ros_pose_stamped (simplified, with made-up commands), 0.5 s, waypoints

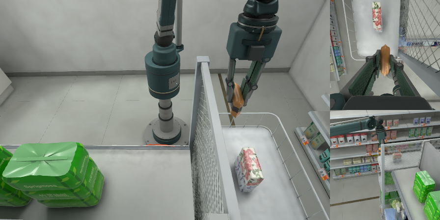R 843 -421 203, 7 -9 -99, -73 -69 1, 29. Camera 1020 -875 619, -52 44 -74, 68 73 -4
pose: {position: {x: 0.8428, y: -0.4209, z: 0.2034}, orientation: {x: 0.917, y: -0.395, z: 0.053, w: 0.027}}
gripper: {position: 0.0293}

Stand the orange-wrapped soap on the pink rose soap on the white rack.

pose: {position: {x: 0.9619, y: -0.5031, z: 0.1867}, orientation: {x: 0.921, y: -0.384, z: 0.064, w: 0.027}}
gripper: {position: 0.0238}
